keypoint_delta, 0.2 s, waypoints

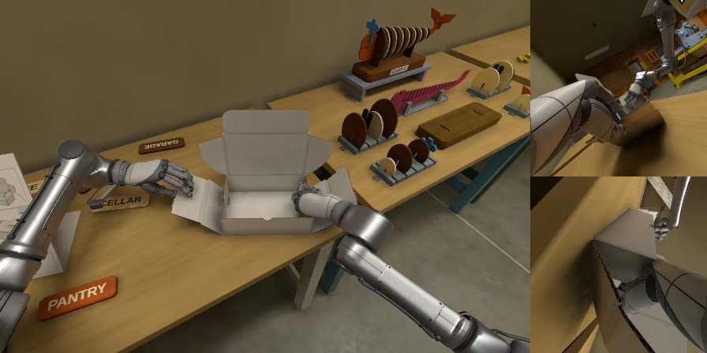R 120 584 489, 0 38 92, -100 -2 1, 0, tips 18 43 122, 20 56 123, 7 48 68, -11 46 61. L -214 542 445, 69 72 1, -72 69 -1, 10, tips 16 -37 134, 25 -64 135, 7 -64 135, -12 -63 131. Base. Head 0 47. Camera 636, 0 73 68, 100 0 0

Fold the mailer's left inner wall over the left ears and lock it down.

R501509499500493502500493503t504527485i506476481m500500500r500499500 L516486501500499500490510500t501496500i500504500m500504500r500505500 E501500
